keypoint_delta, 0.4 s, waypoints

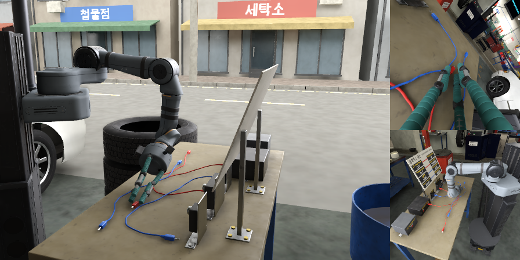R -174 435 962, -25 42 -87, -12 -91 -40, 23. Base. Camera 461, 0 23 97, 100 -1 0

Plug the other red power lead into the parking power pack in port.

R498497497500501500500501500 B500500500
